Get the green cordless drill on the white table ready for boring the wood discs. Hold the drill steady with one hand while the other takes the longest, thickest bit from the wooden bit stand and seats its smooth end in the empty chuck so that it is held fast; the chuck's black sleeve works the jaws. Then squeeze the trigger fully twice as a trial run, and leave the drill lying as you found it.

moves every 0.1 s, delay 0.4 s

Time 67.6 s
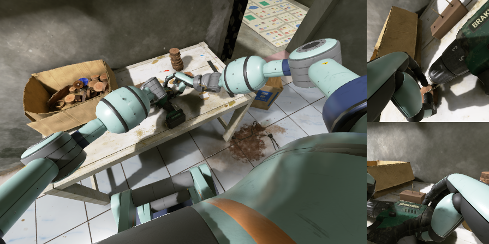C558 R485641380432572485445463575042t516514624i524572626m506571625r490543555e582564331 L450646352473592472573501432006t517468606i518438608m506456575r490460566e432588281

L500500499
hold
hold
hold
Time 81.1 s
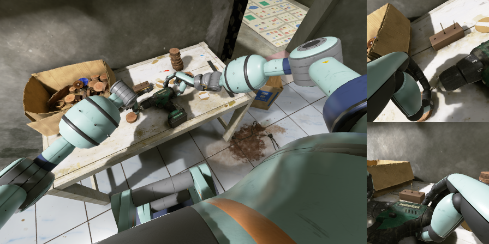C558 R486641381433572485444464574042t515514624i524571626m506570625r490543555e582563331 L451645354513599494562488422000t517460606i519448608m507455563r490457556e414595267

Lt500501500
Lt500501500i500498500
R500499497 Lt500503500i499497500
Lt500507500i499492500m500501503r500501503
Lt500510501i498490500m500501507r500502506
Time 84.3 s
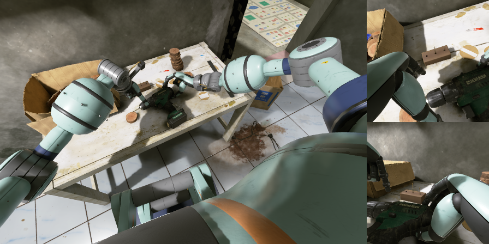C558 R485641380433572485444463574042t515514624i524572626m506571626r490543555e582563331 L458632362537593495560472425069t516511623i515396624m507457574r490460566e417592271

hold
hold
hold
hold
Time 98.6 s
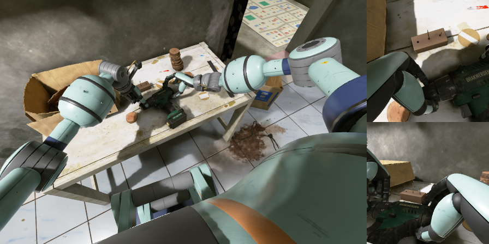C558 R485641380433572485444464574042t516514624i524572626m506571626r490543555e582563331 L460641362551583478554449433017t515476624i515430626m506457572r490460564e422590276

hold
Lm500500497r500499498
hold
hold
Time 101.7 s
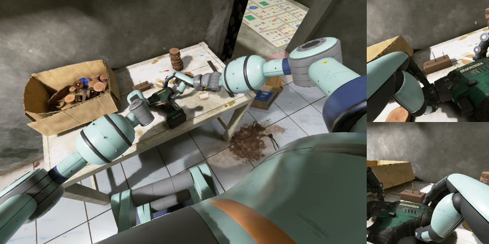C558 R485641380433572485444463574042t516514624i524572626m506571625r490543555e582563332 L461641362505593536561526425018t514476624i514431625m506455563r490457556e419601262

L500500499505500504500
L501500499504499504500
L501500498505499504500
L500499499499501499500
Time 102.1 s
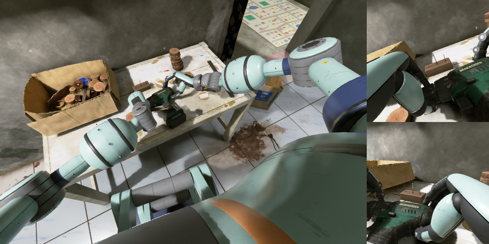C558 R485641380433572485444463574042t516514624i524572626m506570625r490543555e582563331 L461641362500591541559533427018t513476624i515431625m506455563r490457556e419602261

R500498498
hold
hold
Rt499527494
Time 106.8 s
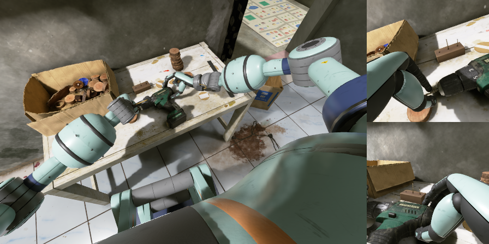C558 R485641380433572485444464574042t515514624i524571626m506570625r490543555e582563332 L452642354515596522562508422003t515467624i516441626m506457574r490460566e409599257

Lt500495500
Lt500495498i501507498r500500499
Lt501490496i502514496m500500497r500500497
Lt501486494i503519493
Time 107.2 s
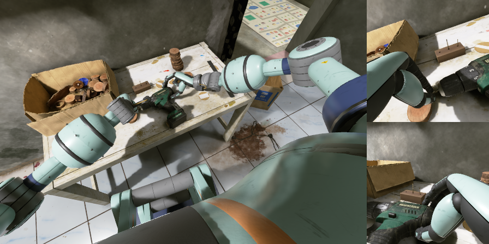C558 R485641380433572485444464574042t515514624i524571626m506570625r490543555e582563332 L451642355515596522562508422000t515462625i517445626m506457574r490460566e409599257

Lm500500497r500500497
Lt501487495i502514494m500500497r500500497
Lt501495498i501505498m500500497r500500497
L500502498499500499500t501496499m500500497r500500497
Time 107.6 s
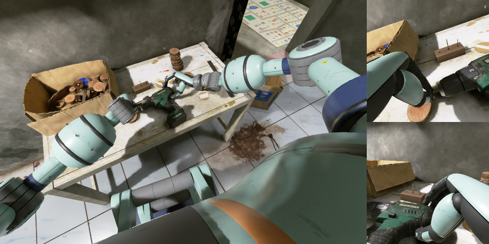C558 R485641380433572485444464574042t515514624i524571626m506570625r490543555e582563332 L451642355515596522562508422000t515459624i517446626m506457573r490460565e409599257

Lm500499498r500499498
L499501497
L499501497m500500501r500499501
L499501497
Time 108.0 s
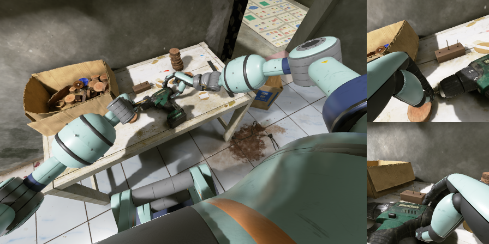C558 R485641380433572484444464574042t515514624i525571626m506571625r490543555e582563332 L451641355516596522562508422000t515458623i517449625m506457568r490460561e409599257

R501500498
L499501498
hold
hold
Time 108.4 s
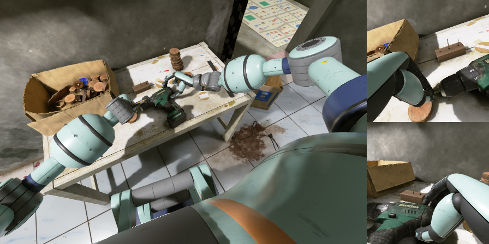C558 R485641380433572484444464574042t515514624i525572626m506571625r490543555e582563332 L451641354516596522562507422000t516458624i517449625m506456568r490459560e409599256

L500499499500500500500
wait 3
Lt500497499i501505499
Lt500499499i500502499
Lt500501500i500499500
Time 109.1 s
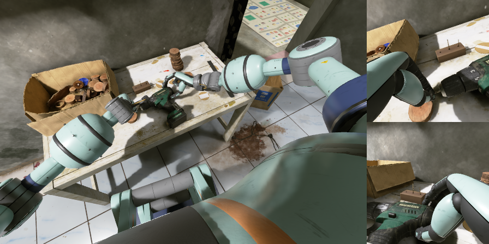C558 R485641380433572484444464574042t515514624i525572626m506571625r490543555e582563332 L451641354517596522562507422000t516458624i517449625m506456568r490458560e409599256

Lt500501500i500498500
Lt500502500i500498500
Lt500503500i500498500
Lt499504500i499496500
Lt499508500i499492500m500500502r500500501
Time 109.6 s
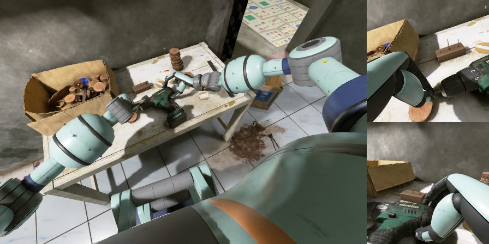C558 R485641380433572485444464574042t515514624i525572626m506571625r490543555e582563332 L451641354517596522562507422000t516459624i517448625m506456568r490458560e409599256

Lt499510500i498488499r500501503
Rt501527494 Lt499507500i498491500m500500502r500501504
Li499496501m500500502r500501504
Lm500500502
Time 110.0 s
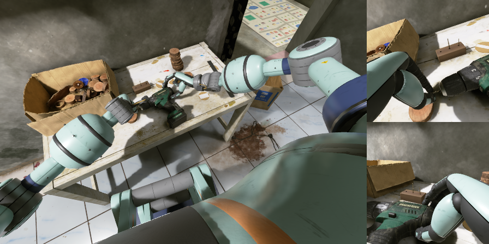C558 R485641380433572485444464574042t515514624i525572626m506571625r490543555e582563332 L451642354517596522562507422000t516463624i517445625m506456568r490458560e409599256

Lm500500502
Lm500500502
Lm500500502
hold
Lt500500501
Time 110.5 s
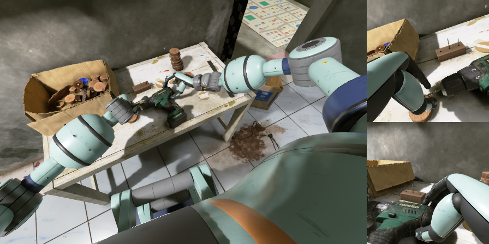C558 R485641380433572485444464574042t515514624i524572626m506571625r490543555e582563332 L451641354517596522562507422010t515471624i515435626m506456572r490460566e409599256

Lt500502501i499498500
L500496499t500505501i499494500
L500493498t500508500i500491500
L500486498500500501500t500510500i500489500
L502479499500502501500t500511500i500489500
L506478500500507503500t500511500i500490500
L510481501500512506500t500511500i500490500
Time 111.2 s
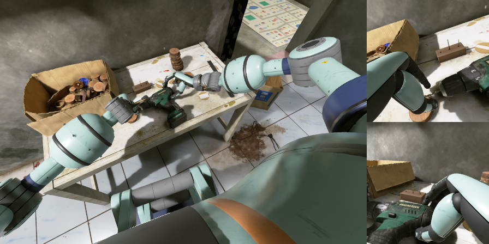C558 R485641380433572485444464574042t515514624i524572626m506571625r490543555e582563331 L451641354517596522562507422015t515474625i515432626m506456574r490460566e409599256

L516485503500519510500t500511500i500490500
L521490503500525512500t500509499e497484517
L523492503500528513500i500496499e497482518
L523495503500528514500e499483518
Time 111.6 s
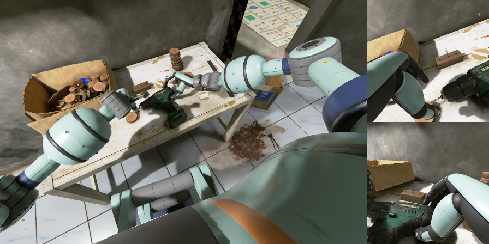C558 R485641380433572485444464574042t515514624i524572626m506571625r490543555e582563332 L452633354514597521556509418035t515487625i515418626m506456574r490460566e407597258

L524497503500528514500t500501500
L524498503500529513500
L524500502500529513500
L523502502500529514500
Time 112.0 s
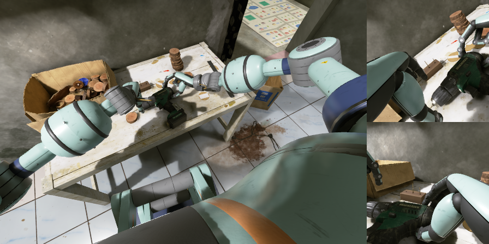C558 R485641380433572485444464574042t515514624i524572626m506571625r490543555e582563331 L461629356503598517519516403049t515497624i515409625m506456574r490460566e405591264

L523504502500529514500
L523505502500528514500
L522506502500527513500e512480522
L521506502500525512500
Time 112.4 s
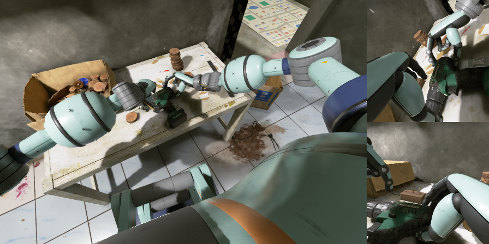C558 R485641380433572485444464574042t515514624i524572626m506571625r490543555e582563331 L471629357490598519472515405050t515498624i515409625m506456574r490460566e405584270

L515505501500519509500
L510503499500513506500
L505501499499507503500
hold
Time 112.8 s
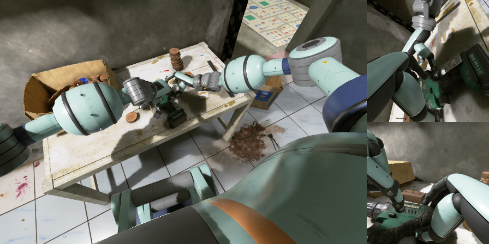C558 R485641380433572485444464574042t515514624i524572626m506571625r490543555e582563332 L480632359479594526434505425050t515498624i515409625m506456574r490460566e408576279

hold
hold
L499503499
L499506499
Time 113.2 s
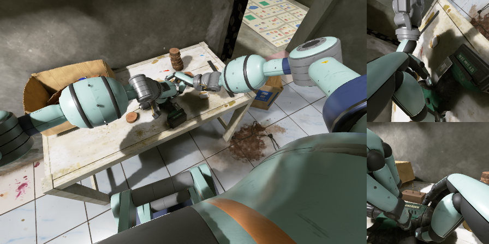C558 R485641380433572485444464574042t515514624i524572626m506571625r490543555e582563332 L484633360476593529422499438050t515498624i515409625m506456574r490460566e412571283

L498510500501499500500
L497513502
L497513503
L498512502
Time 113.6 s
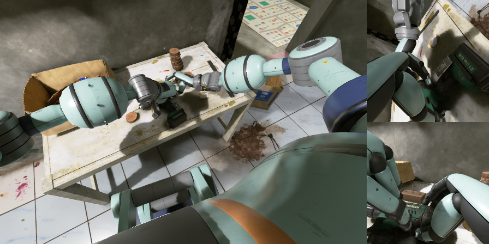C558 R485641380433572485444464574042t515514624i524572626m506571625r490543555e582563332 L484634360476593529422499438050t515498624i515409625m506456574r490460566e412572283

Rt502527494 L499509501
L499504500
L499501499
L500500499500500499500
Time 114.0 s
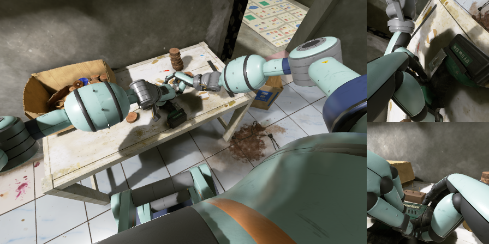C558 R485641380433572485444464574042t515514624i524572626m506571625r490543555e582563331 L483639362476593529422500437050t515498624i515409625m506456574r490460566e413574282

hold
hold
Lt500497500i500503500
Lt500494500i500507500
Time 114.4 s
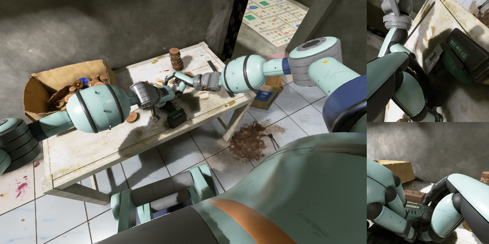C558 R485641380433572485444464574042t516514624i524572626m506571625r490543555e582563331 L482642362476593529422500437050t515498624i515409625m506456574r490460566e414576282

hold
Lt500494500i500501500
Lt500495500
Lt500495500
Lt501493500i501511500
Lt502476497i502528497m500500498r500500498
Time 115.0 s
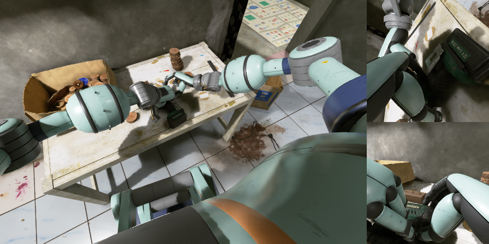C558 R485641380433572485444464574042t516514624i524572626m506571625r490543555e582563332 L482642363477593529422501437044t515493624i515412625m506456574r490460566e413576282

L501499498t503461491i504543491m500500497r500500497
Lt504459488i505545488m500500497
Lt504460487i506546485m500500497r500500497
Lm500500497r500500497
Li505547485m500500497
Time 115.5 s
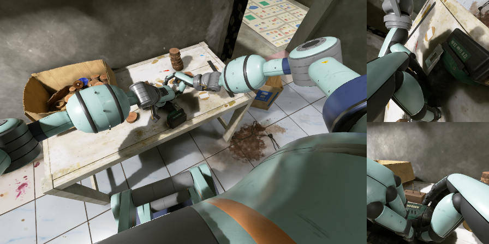C558 R485641380433572484444464574042t516514624i525572626m506571625r490543555e582563331 L482642363477593529422501437037t515488624i515414625m506456573r490460565e413576282

Lm500500497r500500497
hold
Lm500500497r500499497
hold
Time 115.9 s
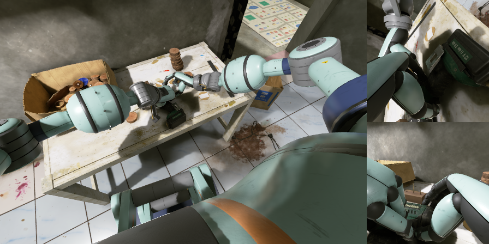C558 R485641380433572484444463574042t516514624i525572626m506571625r490543555e582563331 L482642363477593529422501437031t514483624i514417625m506456569r490460561e414576282

hold
Lm500499498r500499499
L500498499
hold
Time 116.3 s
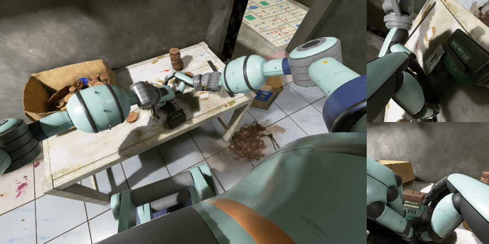C558 R485641380433572485444464574042t516514624i525571626m506570625r490543555e582563331 L482642363477593529422501437031t514482624i515416625m506456566r490460558e414576282

L500499498
hold
hold
L500499498
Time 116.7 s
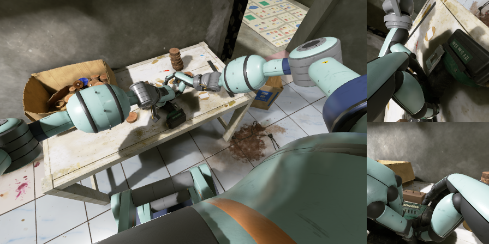C558 R485641380433572485444463574042t516514624i525572626m506570625r490543555e582563331 L482642363477593529422501437032t514482624i516416625m506455563r490458556e414576282

hold
Rt500527494m499488496
hold
Lt503473493i502532493r500499500
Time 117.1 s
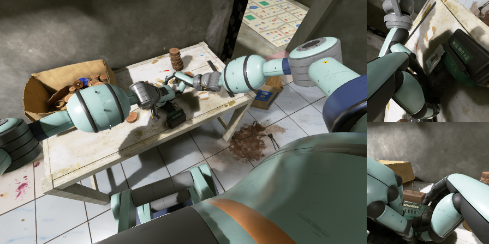C558 R485641380433572485444463574042t516514624i525572626m506570625r490543555e582563331 L482642363477593529422501437032t515482624i516416625m506455563r490458556e414576282

Lt500494499i500508500r500499500
Lt500501500i500499500r500501500
Li501499500r500501500
hold
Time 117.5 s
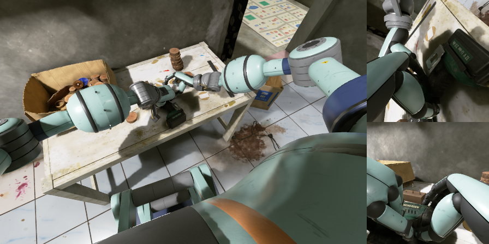C558 R485641380433572485444463574042t516514624i524572626m506571625r490543555e582563331 L482642363477593529422501437032t515482624i516416625m506455563r490458556e414576282

L501499499t500496500i500502500
Lt500498499i500499500
Lt501503499i500496500m500501504r500501504
Lt501509499i500492500m500502507r500501505
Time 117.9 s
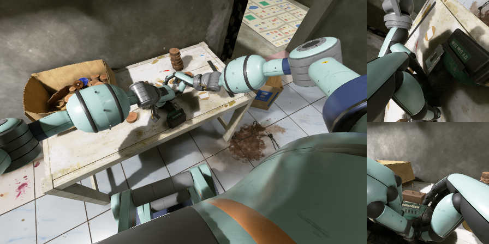C558 R485641380433572485444463574042t516514624i524572626m506571626r490543555e582563331 L482642363477593529422500437040t514489625i515412625m506455563r490458556e414576282

Lt501511500i500492500m500502507r500500506
Lt500506501m500500506r500501506
Lt500501501i499494500m500499504
Li499495499m500499503
Lr500500501
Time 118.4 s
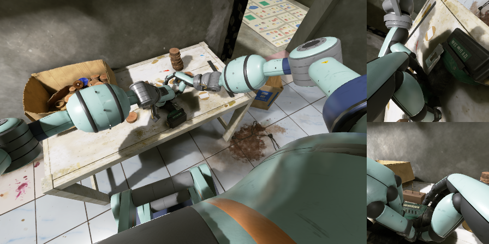C558 R485641380433572485444463574042t515514624i524572626m505571626r490543555e582563331 L482642363477593529422500437045t515493624i516408625m507457567r490459559e414576282

Lt500499500
Li498496499
hold
hold
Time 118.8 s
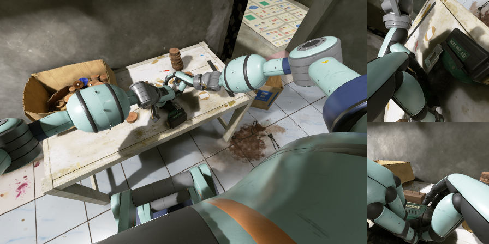C558 R485641380433572485444463574042t515515624i524572626m505571626r490543555e582563332 L482642363477593529422500437053t515499625i516404626m506456573r490460565e414576282

hold
Ri498487497m501486495
hold
Lt500501500
Lt500497500i499503500
Lt500496500i500504500
L500498499
Lt500497500i500503500
Lt500497500i500503500
Lt500497500i500503500
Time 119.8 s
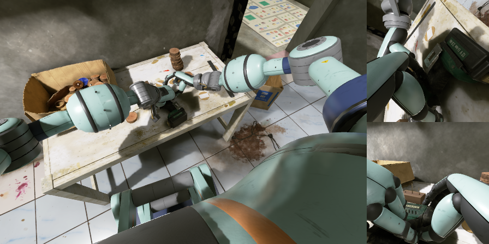C558 R485640381433572485444464574042t515515624i524572626m507571626r490543555e582562332 L482642363477593529422500437052t515498625i515404626m506456574r490460566e414576282

Lt500497500i500503500
Lt500497500i500503500
Lt500497500i500499500
Lt500497500
Lt500491499i500510500
Lt502474496i502528497m500500497r500500498
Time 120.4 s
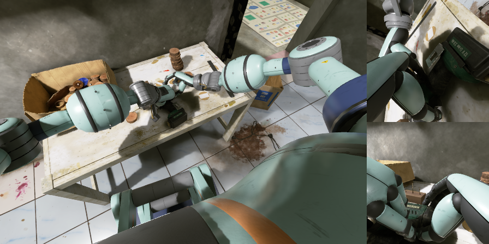C558 R485641380433572485444464574042t515515624i524572626m507571626r490543555e582563332 L482642363477593529422500437042t515490625i516411626m506456574r490460566e414576282

Lt503459489i503543491r500500497
Lt504460488i504543489m500500497
Lt504460486i505545486m500500497r500500497
Lm500500497r500500497
Li506546486m500500497
Lm500500497r500500497
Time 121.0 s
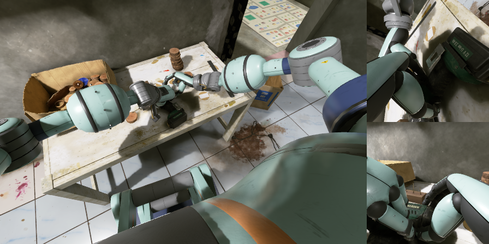C558 R485641380433572484444464574042t515515624i524572626m507571626r490543555e582563331 L482642363477593529422500437031t515482624i515416626m506456571r490460563e414576282

hold
Lm500500497r500499497
hold
hold
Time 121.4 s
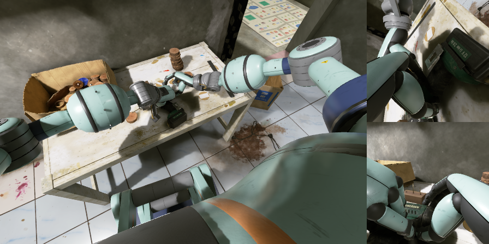C558 R485641380433572484444464574042t515515624i524572626m507571626r490543555e582563332 L482642363477593529422500437031t514482624i513416625m507456568r490460560e414576282

Lt505461486m500499498r500499499
Lt503470491i506536492m500499499
Lt501489498i502513499
Lt501500500i500499500m500501501r500501501
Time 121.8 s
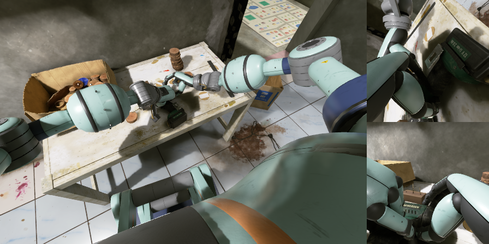C558 R485641380433572484444464574042t515515624i524572626m507571626r490543555e582563332 L482642363477593529422500437030t514481624i512416625m507456564r490459557e414576282

Lt500501500
Rt502527494m499486495 Li499500500
Lt500496500
Lt500498499i499500500
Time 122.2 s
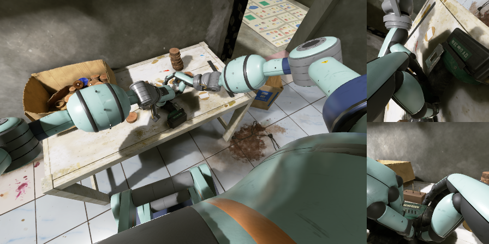C558 R485641380433572484444464574042t515515624i524572626m507571626r490543555e582563332 L482642363477593529422500437033t514482624i514415625m507455563r490458556e414576282

Lt501502499i500497500m500500503r500500502
Lt501508499i500492500m500500506r500501505
Lt501512500i501490500m500500506r500501506
Lt501508500i502489499m500500506r500500506
Lt501503500i502488498m500500504
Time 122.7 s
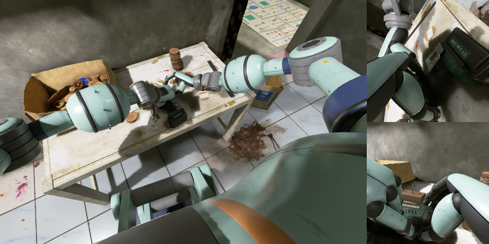C558 R485641380433572485444464574042t515515624i524572626m506571626r490543555e582563331 L482642363477593529422500437041t514489624i513410625m507456564r490459557e414576282

Lt500499501i501489498m500500503
Li499492498r500500501
hold
hold
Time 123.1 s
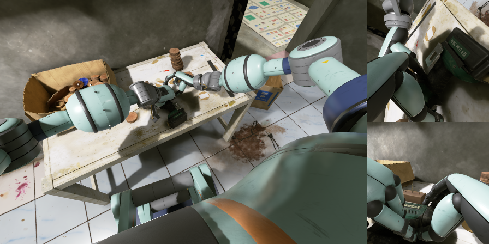C558 R485641381433572485444464574041t515515624i524572626m506571626r490543555e582563332 L482642363477593529422500437053t515499624i516405626m507457572r490460564e414576282

Li497497498
hold
Li496497497
hold
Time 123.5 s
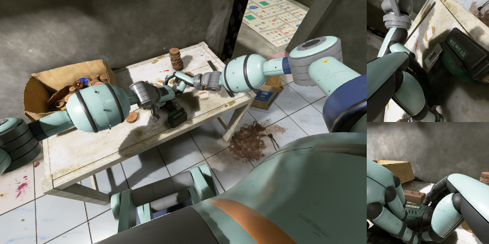C558 R485641381433572485444464574041t515515624i524572626m506571626r490543555e582562332 L482642363477593529422500437055t515498625i517400626m507457574r490460566e414576282

Li496497496
hold
Li497497498
Li497497500
Li497498500
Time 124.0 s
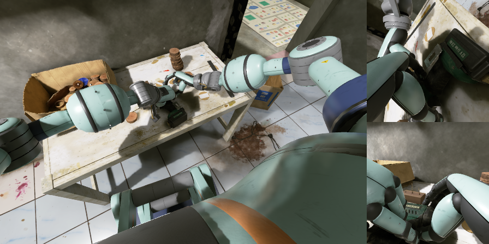C558 R485640381433572485444464574041t515515624i524572626m506571626r490543555e582562332 L482642363477593529422500437054t515498625i516401625m507457574r490460566e414576282

Li497498500
hold
Li497499500
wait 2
L500497497i497499500
L500495494
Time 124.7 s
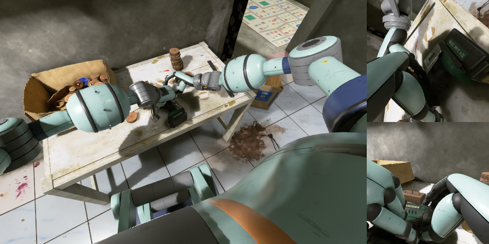C558 R485640381433572485444464574041t515515624i524572626m506571626r490543555e582562332 L482642363477593529422500438054t515498625i515401625m507457574r490460566e414576282

L501490491
Rt503520496i499490498m500489496 L501484490501500501500
Rt501507500i500497500m500496499 L501477488i501501500
Rt499500500i500501500m500501500 L502472485500500500500i502503501
Rt499500500 L499468481i502503501
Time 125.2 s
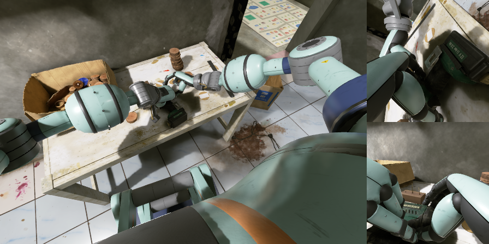C558 R485641380433572485444464574041t515515624i524572626m506571626r490543555e582562332 L482640361477593529422500437054t515498625i513401625m507457574r490460566e413576282

Rt500500499i500501500m500501500 L494466477i501503500
L490466475i501503500e480484495
R501498498t500498500i500503500m500503500 L488470474i501503500e480484493
Rt500495500i499508499m500509499r500499503 L490478479
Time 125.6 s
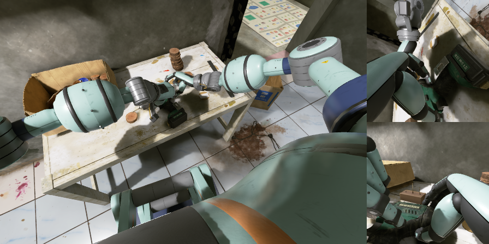C558 R485641380433572485444463574045t515513624i524573626m506573626r490543555e582563331 L483630356476592530422500437053t515498625i514403625m507457574r490460566e409573281

Rt500493501i499511499m500512499r500499505 L493486486i500502500
Rt500492500i500511499m500511499r500499506 L497494493
R501498498i500507500m500507500r500499506 L499498498i500501500
R503496499t500499500r500499505
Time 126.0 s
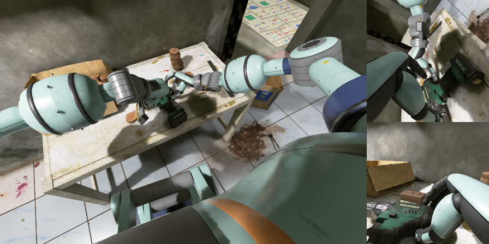C558 R485640380432572485444463574049t515512624i524576626m506575626r490543555e582563331 L478616346476592530422501437051t515498625i515407626m507457574r490460566e399566278

R506493500r500499504
R511488500
R515484501
R519478502
